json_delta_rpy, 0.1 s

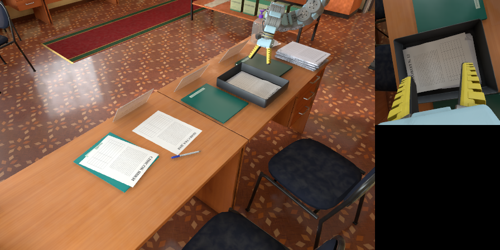R 685 -61 921, 41 2 -91, 5 -100 0, 88. Base. Camera 2056 629 1712, -56 -51 -65, -67 74 -1

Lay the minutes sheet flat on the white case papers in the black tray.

{"arm": {"position": {"x": -9.6, "y": -0.1, "z": 7.4}, "grip": 0.95}}
